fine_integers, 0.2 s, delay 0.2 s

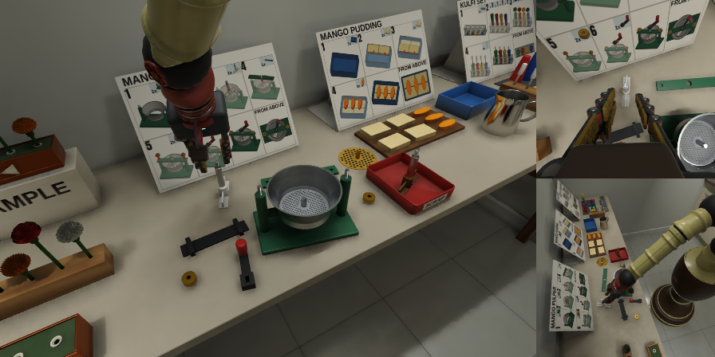R 764 119 147, 43 -9 -90, -21 -98 -1, 38. Base. Camera 256 168 506, 72 -24 -65, -37 -93 -7
76399,11890,14719,30047,-3151,6956,3775,0,0,0

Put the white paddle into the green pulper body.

79196,11108,9343,30048,-3148,7006,3775,-4,6,1
